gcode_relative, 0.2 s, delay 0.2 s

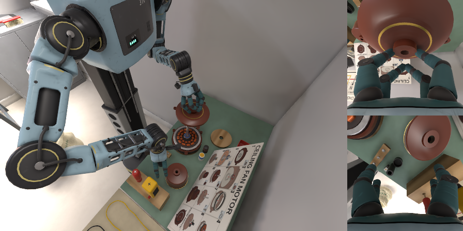R 290 -237 890, 0 0 -100, 56 -83 0, 112, tips 19 -66 131, 19 66 131, -19 66 131, -19 -65 131. L 355 10 1023, 47 -22 -85, 36 93 -3, 39, tips 19 27 130, 19 -28 131, -19 -4 130, -19 6 130. Base. Camera 475 -452 1583, -28 54 -79, 90 43 -2

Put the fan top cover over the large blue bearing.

T1 G91 G1 X-0.1 Y-0.3 Z-0.1 A0.0 B0.0 C0.0 S111.3
T2 G91 G1 X-1.9 Y-18.0 Z-6.7 A-0.4 B-2.1 C-5.7 S24.0
